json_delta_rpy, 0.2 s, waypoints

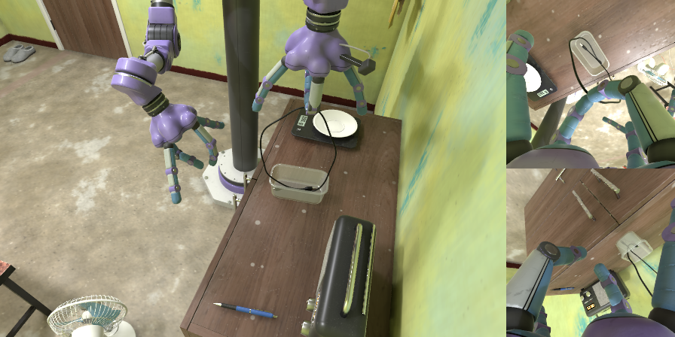R 736 -150 110, 20 50 -84, 32 78 54, 25, tips 0 -22 179, 143 0 160, 0 22 179, -146 0 157. L 775 101 300, -1 1 -100, 99 -15 -1, 0, tips 0 7 164, 115 0 177, -1 -8 164, -116 0 177. Camera 1344 -76 720, -68 6 -73, 9 100 0

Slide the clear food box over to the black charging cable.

{"right": {"position": {"x": 0.2, "y": 0.0, "z": -0.1}, "thumb": {"thumb_x": 0.0, "thumb_y": -0.1, "thumb_z": 0.0}, "index": {"index_x": 2.9, "index_y": 0.0, "index_z": -2.7}, "middle": {"middle_x": 0.0, "middle_y": 0.3, "middle_z": 0.1}, "ring": {"ring_x": 0.1, "ring_y": 0.0, "ring_z": 0.1}}, "left": {"position": {"x": -0.2, "y": 3.6, "z": -13.8}, "rotation": {"roll": -0.2, "pitch": -0.4, "yaw": 26.9}, "thumb": {"thumb_x": 0.0, "thumb_y": -8.8, "thumb_z": -7.8}, "index": {"index_x": -0.1, "index_y": 0.0, "index_z": 0.1}, "middle": {"middle_x": 0.7, "middle_y": 13.6, "middle_z": -10.9}, "ring": {"ring_x": -0.1, "ring_y": 0.0, "ring_z": 0.1}}}
